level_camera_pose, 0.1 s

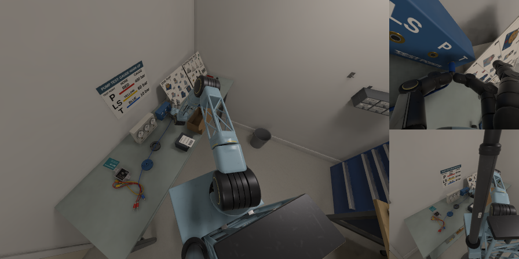R -230 934 955, -37 36 85, 41 -76 50, 0, tips 0 -16 159, 30 95 176, 0 7 162, -30 94 176. Base. Camera 987, 0 80 60, 100 0 0
R442734489463536585541424550000t500500500i500500500m500500500r500500500 B500500500

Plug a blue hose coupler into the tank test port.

R443734488463536585541424550000t500521486i500499501m500469475
